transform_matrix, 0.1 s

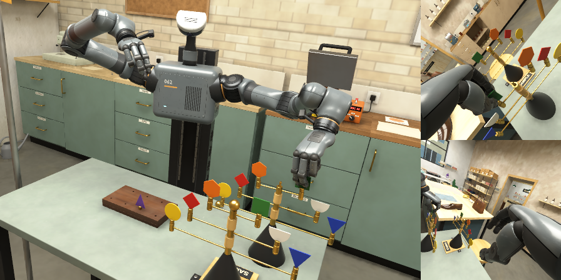R 552 -3 469, 26 45 -85, 83 34 44, 46, tips 17 16 123, 26 78 124, 6 78 124, -13 40 67. L 680 495 270, 7 7 -99, -87 50 -3, 0, tips 17 -38 123, 24 -56 124, 6 -52 125, -14 -43 56. Camera 1489 381 645, -92 -16 -35, -21 97 10
right matrix: -0.489 0.832 0.264 0.552 0.823 0.340 0.454 -0.003 0.288 0.439 -0.851 0.469; gripper: 0.046; thumb: 0.017 0.016 0.123; index: 0.026 0.078 0.124; middle: 0.006 0.078 0.124; ring: -0.013 0.040 0.067
left matrix: -0.495 -0.866 0.072 0.680 -0.864 0.499 0.070 0.495 -0.097 -0.027 -0.995 0.270; gripper: 0.000; thumb: 0.017 -0.038 0.123; index: 0.024 -0.056 0.124; middle: 0.006 -0.052 0.125; ring: -0.014 -0.043 0.056

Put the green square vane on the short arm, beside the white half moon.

right matrix: -0.489 0.832 0.264 0.553 0.824 0.340 0.454 -0.003 0.288 0.439 -0.851 0.469; gripper: 0.047; thumb: 0.017 0.015 0.123; ring: -0.013 0.040 0.066
left matrix: -0.495 -0.866 0.072 0.680 -0.863 0.500 0.070 0.495 -0.097 -0.027 -0.995 0.270; gripper: 0.004; thumb: 0.017 -0.036 0.123; index: 0.024 -0.059 0.124; middle: 0.006 -0.054 0.125; ring: -0.013 -0.043 0.056
